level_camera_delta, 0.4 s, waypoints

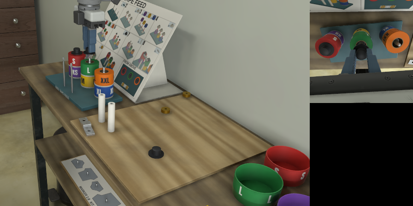R -180 356 1066, -1 100 -1, 61 0 -79, 21. Camera 1319, 3 45 89, 100 -7 0

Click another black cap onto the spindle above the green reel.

R500506500500500500491
